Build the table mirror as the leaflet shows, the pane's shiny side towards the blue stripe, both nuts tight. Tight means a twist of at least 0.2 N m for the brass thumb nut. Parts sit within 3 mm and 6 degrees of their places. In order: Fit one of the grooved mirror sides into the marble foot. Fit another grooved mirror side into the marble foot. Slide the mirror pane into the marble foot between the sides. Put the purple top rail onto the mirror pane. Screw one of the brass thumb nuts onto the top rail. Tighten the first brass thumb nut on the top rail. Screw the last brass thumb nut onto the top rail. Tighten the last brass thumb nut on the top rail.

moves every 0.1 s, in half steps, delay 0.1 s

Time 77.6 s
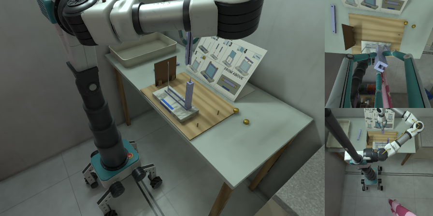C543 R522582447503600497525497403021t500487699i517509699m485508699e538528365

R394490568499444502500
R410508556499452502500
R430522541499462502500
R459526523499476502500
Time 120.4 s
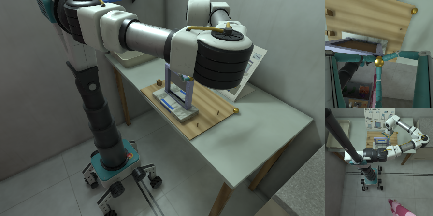C543 R529623423500600500494500400020t500485667i515508667m485509667e526545335

R498498499501652498500
R499498497502652501500
R498498496500650500500
R497498498500650500500e496494491
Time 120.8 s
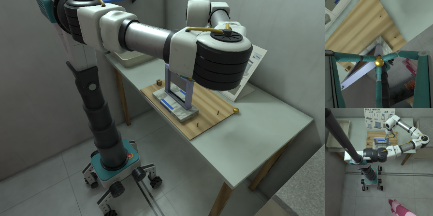C543 R529623423501600500418501442020t500485667i515509667m485509667e525545334

R497498498500650500500
R497498498502650501500
R495498497502650501500
R494498499500650500500i493498497
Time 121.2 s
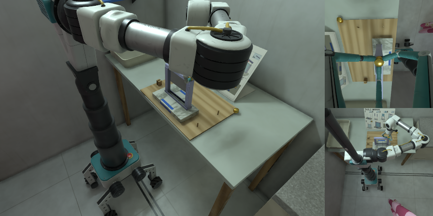C543 R529623422500600500404500527020t500485667i514509667m485509667e525545334

R494498499500652500500
R494498499500652500500
R494498499501634498500t500503498i495498497m506497496e495498493
R495496501500550500500t500501499i498499499m502499499
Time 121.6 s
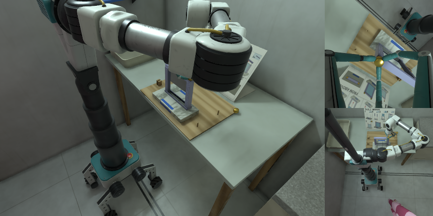C543 R529623422500600500452500587020t500485667i514509667m485509667e525546334

R498496503500456500500t500499500i501500500m500499500
R499496502500386500500t500498500m499500500
R499496502500358500500t500498500i502501500m499501500
R499496502500350500500t500498500i502501500m498502500e497494494
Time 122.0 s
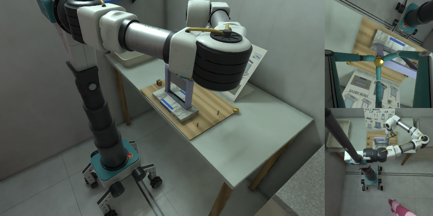C543 R529623422500600500433500574024t500483667i515510667m483509667e525545334

R496498502500350500500t500497500i503502500m497502500
R496498502500350500500t500497500i502501500m498502500
R496498502498350499500m500501500
R496498502498350499500t500499500
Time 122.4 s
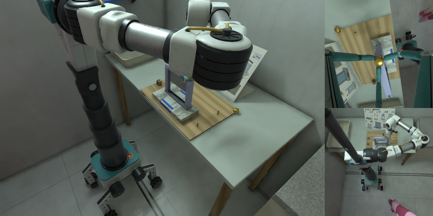C543 R529623423500600500400500495030t500479667i518511667m480511668e525545335

R496498502498350499500t500499500
R496498502500350500500i501500501
R497496501500348500500e495496493
R497496501500348500500
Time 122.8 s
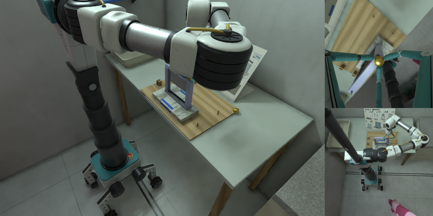C543 R529623423500600500442500419031t500478667i519511667m481511668e526545335

R496496500500350500500
R495498501500350500500
R496498500500350500500
R496498500500350500500e495496493
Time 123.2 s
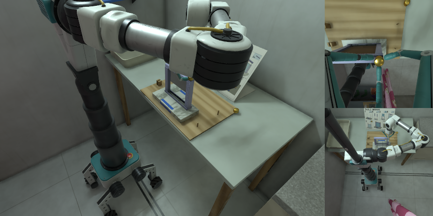C543 R529623423500600500528500404031t500478667i519511668m481511668e526545335

R496498500498350499500
R496498500498350499500
R496498500500350500500
R496498500500350500500
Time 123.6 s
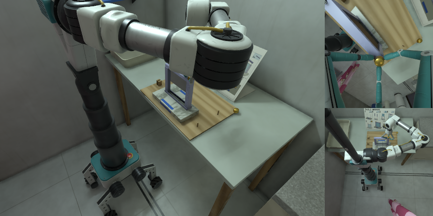C543 R528623423501600500596499472031t500478667i519511668m481511668e526545335

R497498498500350500500e493496492
R497498501498350499500
R497496501498350499500t500503500i497498500m502498500
R497498501498350499500t500505500i496497500m504497500
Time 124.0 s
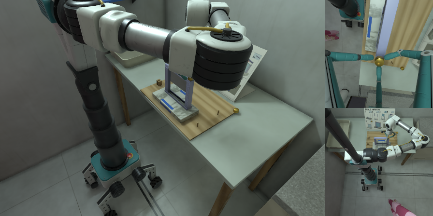C543 R528623422501600500588499548031t500478667i519511668m481511668e525544334

R498498499500358500500t500505500i495497500m504497500
R498498499500398500500t500505500i495497500m504498500
Rt500505500i500500499m500501499
R497498501498482499500t500501499i497498498m503499499
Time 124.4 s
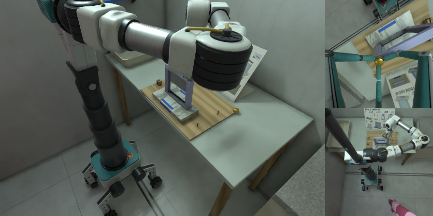C543 R529623422501600500532499595022t500484668i515509669m484509668e525545334

Rt500503497i494496496m506497497
Rt500504497i492495496m508495496
R497496501500508500500t500503498i494497497m506497497
R497496501500550500500t500504498
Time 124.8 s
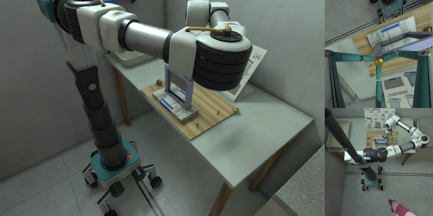C543 R529623422501600500529500596020t500484667i515508668m485508667e525545334

R497496501502598501500t500503498e495496493
R496496502502634501500
R496496502500646500500t500504498i493498497
R495496501500650500500m506497497
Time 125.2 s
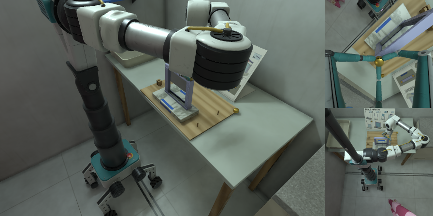C543 R528623423500600500575500566021t500484667i515508668m485508667e525545334

R496498502500650500500t500505497i491498496m507496496
R497496501501650498500e496496491
R497496501501650498500t500505497
R497496501501650498500
